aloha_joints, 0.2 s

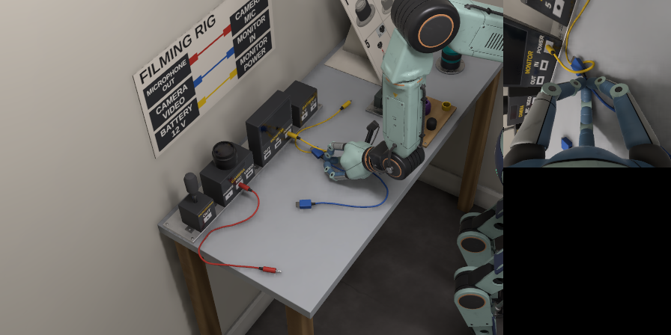R joints -29 49 126 -121 59 -1, 464 85 15, 71 -40 -58, -50 28 -82, 2, tips 0 -10 146, 7 3 147, -9 4 146. Torso joints 280. Base. Camera 233 1287 1309, 24 -64 -73, -96 -25 -9
[-0.514, 0.857, 2.191, -2.108, 1.023, -0.020, 0.02, 0.000, -0.010, 0.146, 0.007, 0.003, 0.147, -0.009, 0.004, 0.146, 0.280, 0.000, 0.000, 0.000]

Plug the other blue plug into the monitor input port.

[-0.537, 0.862, 2.202, -2.093, 1.032, -0.004, 0.00, 0.000, -0.006, 0.146, 0.002, 0.001, 0.147, -0.006, 0.004, 0.146, 0.280, 0.000, 0.000, 0.000]
